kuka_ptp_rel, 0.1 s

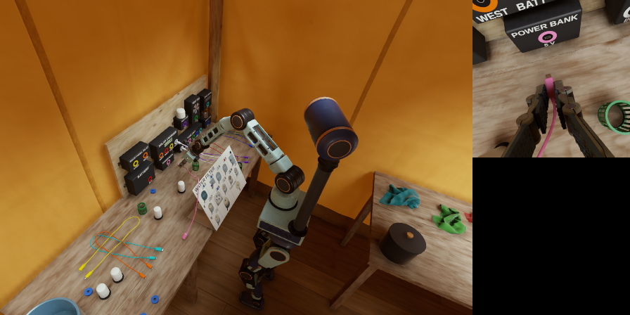R joints 19 56 9 89 8 3 -23, 717 -119 94, 55 -1 -84, -1 -100 0, 12. Torso joints 427. Base. Camera -7 881 1271, 25 -70 -67, -91 -41 9

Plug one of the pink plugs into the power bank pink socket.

PTP_REL {A1 -0.73, A2 1.93, A3 -0.57, A4 -3.52, A5 0.07, A6 1.49, A7 0.32}
GRIP(0.0)
